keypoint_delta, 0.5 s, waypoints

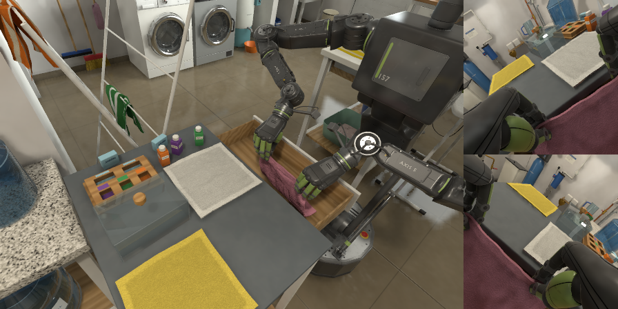R 157 607 624, -8 98 -19, -65 -19 -74, 0, tips 18 41 125, 21 52 126, 8 51 127, -12 47 121, -27 49 109. L 250 612 494, -27 96 4, 85 22 47, 0, tips 17 -40 125, 21 -53 126, 6 -50 127, -13 -47 121, -27 -49 110. Base. Camera 1495, 4 70 72, 100 -6 0

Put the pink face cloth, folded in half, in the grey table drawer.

R513541511496500497491496491t502538479i497475488m496487493r500500500l499500500 L513542511497500496489496492t504460478i498522489m498513492r500500500 B500500500
